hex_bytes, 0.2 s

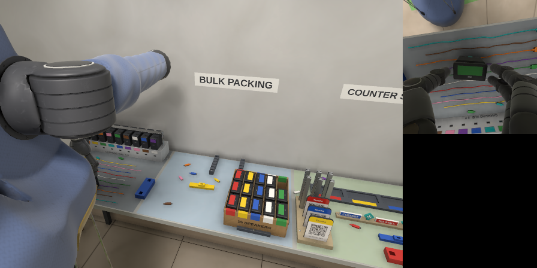R -579 813 1021, -1 100 -1, -89 0 45, 85, tips 0 -55 176, 15 53 178, -15 53 178. Base. Camera 923, -1 51 86, 100 1 0

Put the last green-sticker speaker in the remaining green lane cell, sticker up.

7FA7FC85B8008008006FB800800800800800800800800800800800800
